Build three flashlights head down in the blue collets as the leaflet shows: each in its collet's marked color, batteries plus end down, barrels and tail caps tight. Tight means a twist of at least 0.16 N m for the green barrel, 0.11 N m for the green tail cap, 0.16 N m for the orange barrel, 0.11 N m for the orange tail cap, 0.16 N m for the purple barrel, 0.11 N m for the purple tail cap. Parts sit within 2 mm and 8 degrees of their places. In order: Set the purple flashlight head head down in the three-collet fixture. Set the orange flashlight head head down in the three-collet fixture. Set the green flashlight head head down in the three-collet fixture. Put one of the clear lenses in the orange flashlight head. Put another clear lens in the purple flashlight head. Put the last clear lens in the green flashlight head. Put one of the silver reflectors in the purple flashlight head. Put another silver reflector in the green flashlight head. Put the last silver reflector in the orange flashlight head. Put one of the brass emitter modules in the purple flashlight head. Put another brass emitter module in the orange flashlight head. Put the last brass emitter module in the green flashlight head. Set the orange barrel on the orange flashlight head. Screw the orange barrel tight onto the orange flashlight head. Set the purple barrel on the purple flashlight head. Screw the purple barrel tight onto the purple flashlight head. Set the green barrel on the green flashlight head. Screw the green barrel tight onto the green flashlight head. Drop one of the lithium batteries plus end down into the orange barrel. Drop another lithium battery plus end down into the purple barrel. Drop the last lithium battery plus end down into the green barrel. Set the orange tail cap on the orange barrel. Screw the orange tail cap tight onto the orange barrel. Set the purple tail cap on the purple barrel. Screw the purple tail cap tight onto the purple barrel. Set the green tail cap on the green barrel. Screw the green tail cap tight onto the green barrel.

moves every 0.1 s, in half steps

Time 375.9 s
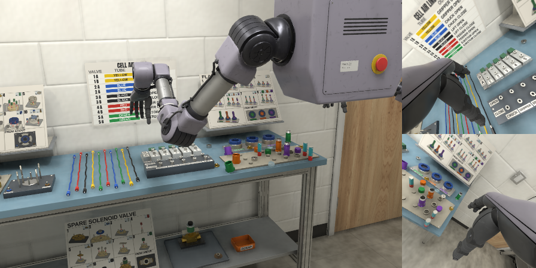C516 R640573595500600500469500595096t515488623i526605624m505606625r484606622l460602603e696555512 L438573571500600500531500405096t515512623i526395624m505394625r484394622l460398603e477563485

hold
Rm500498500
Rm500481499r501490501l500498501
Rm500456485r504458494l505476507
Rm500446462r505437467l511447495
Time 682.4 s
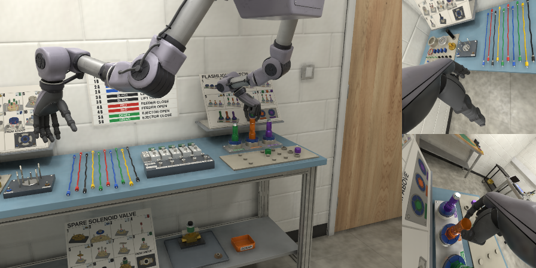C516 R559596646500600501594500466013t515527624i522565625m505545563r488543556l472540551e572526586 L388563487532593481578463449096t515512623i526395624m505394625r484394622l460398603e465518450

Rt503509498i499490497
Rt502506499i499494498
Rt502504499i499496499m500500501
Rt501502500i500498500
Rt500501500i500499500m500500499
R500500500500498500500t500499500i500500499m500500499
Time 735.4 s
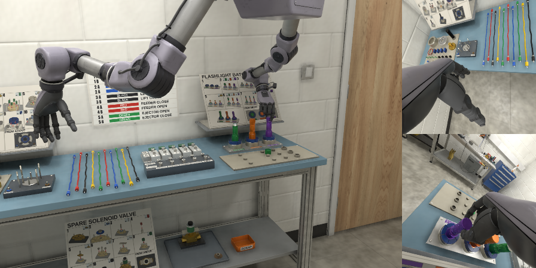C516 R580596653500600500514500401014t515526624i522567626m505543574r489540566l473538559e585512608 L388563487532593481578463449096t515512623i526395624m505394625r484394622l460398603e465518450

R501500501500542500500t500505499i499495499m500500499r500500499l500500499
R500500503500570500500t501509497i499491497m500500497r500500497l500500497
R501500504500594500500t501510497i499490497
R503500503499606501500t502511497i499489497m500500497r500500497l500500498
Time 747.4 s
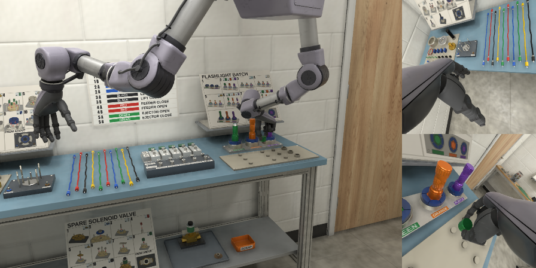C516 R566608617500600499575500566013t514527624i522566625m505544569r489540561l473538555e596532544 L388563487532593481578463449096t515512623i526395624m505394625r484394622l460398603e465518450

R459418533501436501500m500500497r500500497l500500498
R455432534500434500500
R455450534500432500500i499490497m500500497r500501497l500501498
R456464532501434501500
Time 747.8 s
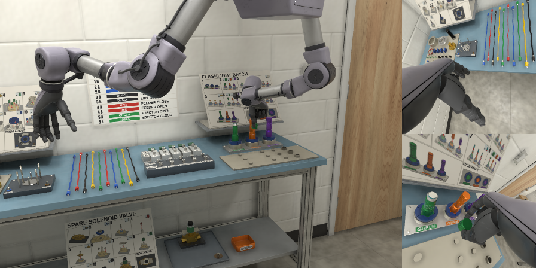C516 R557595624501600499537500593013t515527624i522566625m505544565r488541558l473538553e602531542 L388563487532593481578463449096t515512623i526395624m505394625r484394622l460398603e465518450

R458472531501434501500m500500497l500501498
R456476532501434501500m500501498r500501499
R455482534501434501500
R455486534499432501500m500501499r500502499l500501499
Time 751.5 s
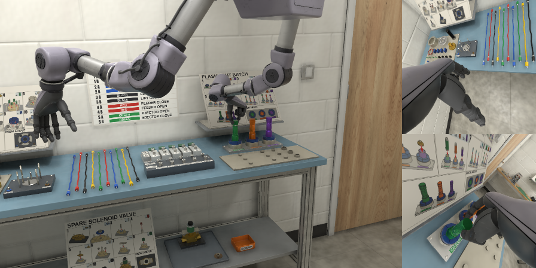C516 R536596639499600500587501550013t514527624i522565625m505545563r488543556l472540551e569532563 L388563487532593481578463449096t515512623i526395624m505394625r484394622l460398603e465518450

R496500498499616496500
R496500498497614497500
R497500497499610499500
R499500499499590499500
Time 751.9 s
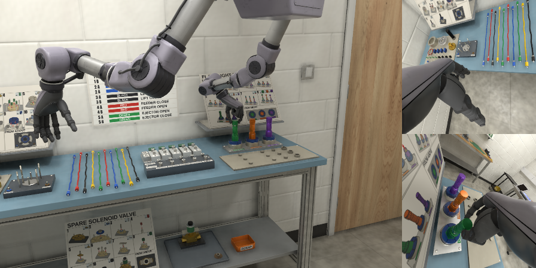C516 R536596639500600501597500474013t514527624i522565625m505545563r488543556l472540551e555525579 L388563487532593481578463449096t515512623i526395624m505394625r484394622l460398603e465518450

R499500499497566500500
R499500499497536500500
hold
R499502499
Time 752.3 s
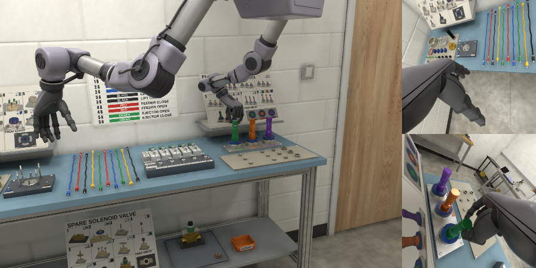C516 R536596638500600500589500454013t514527624i522565625m505545563r488543556l472540551e553521586 L388563487532593481578463449096t515512623i526395624m505394625r484394622l460398603e465518450

hold
hold
Rt503508498i499492498
Rt501503500i500497500
Rt500499500i500501500
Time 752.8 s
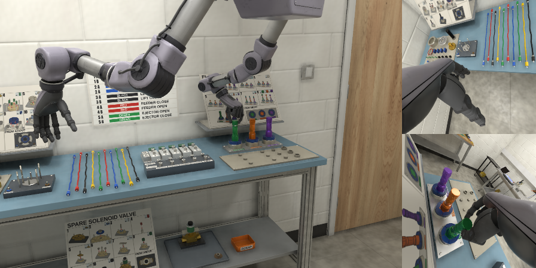C516 R536596638500600499589500454014t514527624i522566625m505545563r488543556l472540551e552521586 L388563487532593481578463449096t515512623i526395624m505394625r484394622l460398603e465518450

R500502500500496500500
R501502499500480500500t500499500
R501500499500458500500t500499500i500501500
R503500497500434500500t500497500i500503500
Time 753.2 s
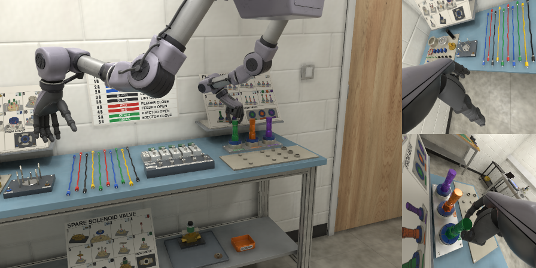C516 R536596638500600499593500462016t514525624i522567625m505545563r488543556l472540551e553522583 L388563487532593481578463449096t515512623i526395624m505394625r484394622l460398603e465518450

R504500499500418500500t500496500i500504500
R504502499501410501500m500500501
R504502499501408501500m500499505r500498504l500499504
R504500499501406501500t501499500i500501500m500499506r500499505
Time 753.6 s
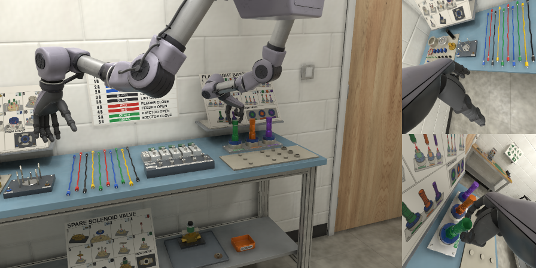C516 R536596638500600499596501528022t514521624i523571625m505545564r488542557l472540552e562529570 L388563487532593481578463449096t515512623i526395624m505394625r484394622l460398603e465518450

R506500500503408500500m500500506r500499505l500499505
R506500503503406500500m500500506r500499505l500499504
R504502502501408501500m500499505r500499505l500499504
R504500504501406501500r500499504
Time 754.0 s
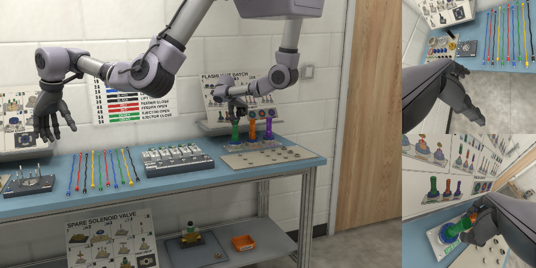C516 R537596638501600499559500581022t515521624i523572625m505544573r489541564l473538558e576533558 L388563487532593481578463449096t515512623i526395624m505394625r484394622l460398603e465518450

R504500504501408501500
R504498504500408503500m500500501
R503500503500406503500
R501498504500406503500
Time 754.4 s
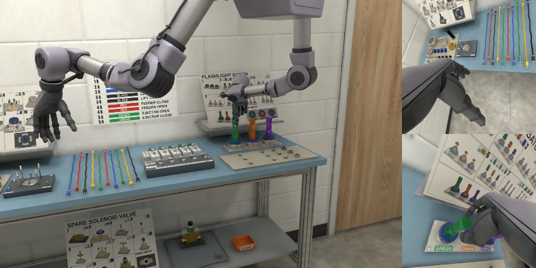C516 R538596639502600499498501600022t515521624i523572625m505543574r489540566l473538559e592533555 L388563487532593481578463449096t515512623i526395624m505394625r484394622l460398603e465518450

R500498506501406504500
R500498506501408504500
R500500506500408503500
R498498504497406503500
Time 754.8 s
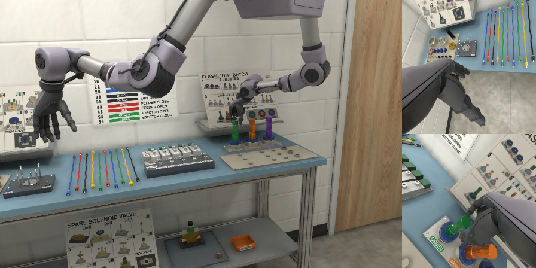C516 R538596639501600500444500583022t515521624i523572625m505543574r489540566l473538559e605529562 L388563487532593481578463449096t515512623i526395624m505394625r484394622l460398603e465518450

R497498506497404503500
R498496504498406504500
R496496504497408503500
R497498503499408501500
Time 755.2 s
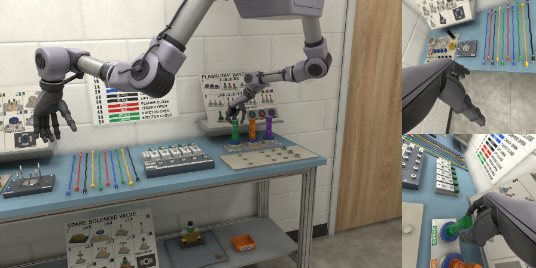C516 R537596640501600501403501523022t515521624i523572625m505543574r489540566l473538559e611523578 L388563487532593481578463449096t515512623i526395624m505394625r484394622l460398603e465518450

R494496503497406503500
R494498500497406503500
R493496501496408501500
R494496500497406500500
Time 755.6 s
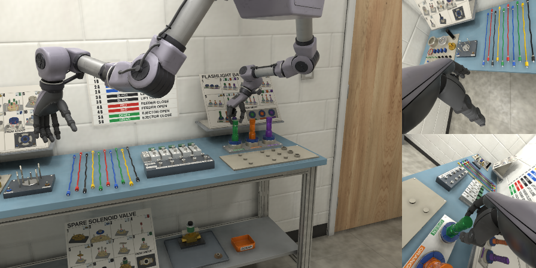C516 R537596640500600501409501459022t515521624i523572625m505543574r489540566l473538559e601521591 L388563487532593481578463449096t515512623i526395624m505394625r484394622l460398603e465518450

R496496498497406500500
R497498497497408500500
R496498496497406500500
R494496497499406499500
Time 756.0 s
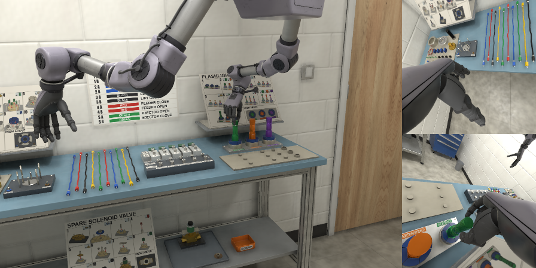C516 R536596640499600500453500412022t515521624i523572625m505543574r489540566l473538559e580520598 L388563487532593481578463449096t515512623i526395624m505394625r484394622l460398603e465518450

R496496496499406499500
R497498497500408497500
R499498496500408497500
R497498494500420497500
